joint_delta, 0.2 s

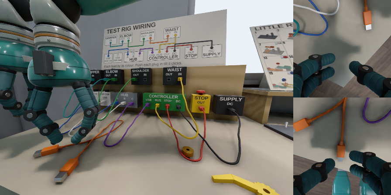R joints 138 16 -95 88 118 -72 173, 357 146 70, -10 -4 -99, 18 -98 2, 21, tips 0 -19 146, 12 18 147, -12 19 146. L joints 107 92 -73 124 98 -90 72, 424 301 102, 1 10 -99, -97 -25 -3, 21, tips 0 19 145, 12 -18 146, -12 -19 146. Torso joints 384. Base. Head 0 9. Camera 188 0 166, 99 0 -16, 0 -100 0

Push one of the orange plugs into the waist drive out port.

R481475466494489535497501t500500500i500501500m500500500 L498499499500499501500501t500500500i500499500m500500500 T501 B500500500
